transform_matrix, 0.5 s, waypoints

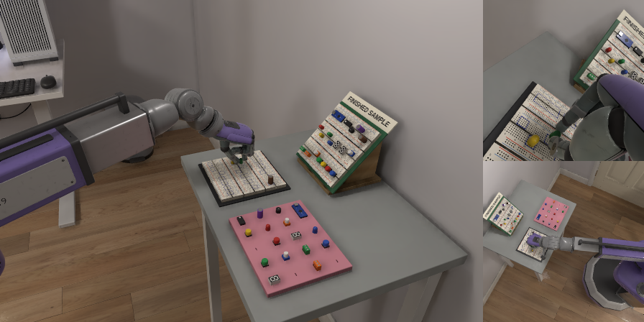R 643 427 840, 11 7 -99, 95 29 12, 0, tips 16 38 122, 16 60 122, 7 33 79, -8 29 71, -17 31 63. Camera 597 -387 1379, 5 83 -56, 100 -7 -1
matrix: -0.295 0.949 0.108 0.643 0.955 0.289 0.072 0.427 0.037 0.125 -0.991 0.840; gripper: 0.000; thumb: 0.016 0.038 0.122; index: 0.016 0.060 0.122; middle: 0.007 0.033 0.079; ring: -0.008 0.029 0.071; little: -0.017 0.031 0.063

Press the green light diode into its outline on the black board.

matrix: -0.213 0.970 0.113 0.644 0.976 0.207 0.063 0.427 0.037 0.124 -0.992 0.836; thumb: 0.016 0.042 0.120; index: 0.016 0.058 0.122; ring: -0.008 0.029 0.070; little: -0.016 0.031 0.064
